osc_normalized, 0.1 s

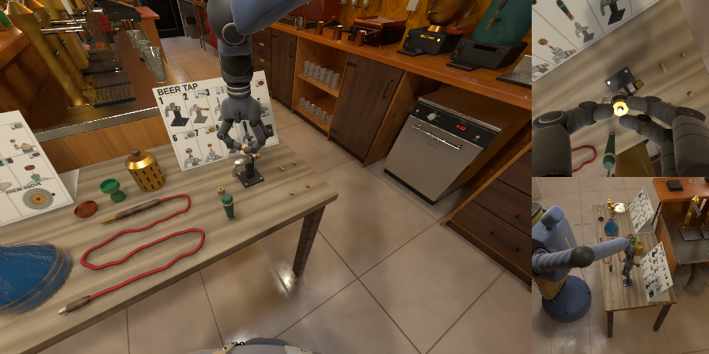R 660 89 141, 0 0 -100, -10 -100 0, 11, tips 0 -21 159, 15 17 159, -15 9 160. Head 2 45. Camera 137 1 540, 71 3 -71, 4 -100 0

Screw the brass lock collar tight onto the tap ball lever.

[0.005, 0.000, -0.001, 0.001, 0.000, -0.304, 1.00, 0.000, 0.000, 0.000, 0.000, 0.000, 0.000, 0.000, 0.000, 0.000, 0.000, 0.000]
